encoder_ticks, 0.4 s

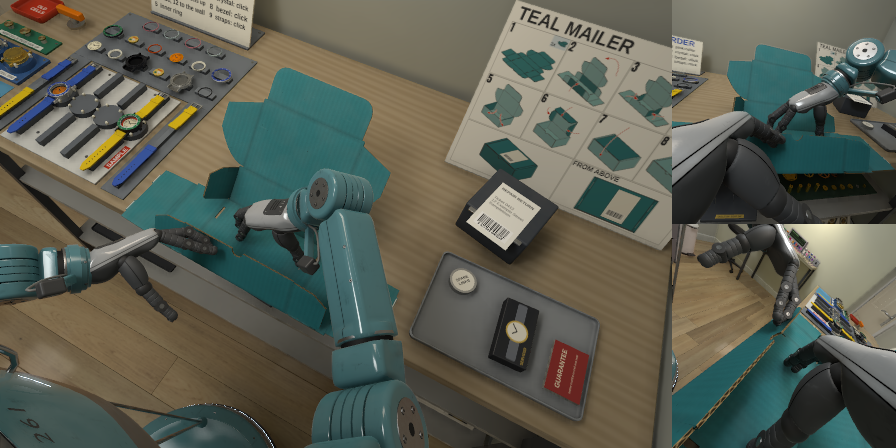R joints 46 13 -45 74 70 -77 -55, 460 -20 16, -7 3 -100, -3 100 4, 96, tips 15 -11 122, 21 105 125, 3 106 125. L joints -4 36 -41 130 0 -38 88, 338 39 62, 12 -80 -59, -99 -14 0, 96, tips 15 12 123, 21 -101 126, 6 -107 125. Torso joints 359. Base. Camera 208 -257 652, 47 21 -86, 47 -88 4
2566,2194,1531,2890,2840,1177,1423,96,15,-11,122,21,105,125,3,106,125,2000,2457,1585,3532,2052,1611,3048,96,15,12,123,21,-101,126,6,-107,125,359,0,0,2048

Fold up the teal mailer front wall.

2564,2190,1526,2869,2838,1176,1413,86,16,-8,122,21,106,124,5,98,127,1782,2466,1648,3638,1839,1548,3091,96,16,13,123,22,-106,124,4,-111,124,358,0,0,2048
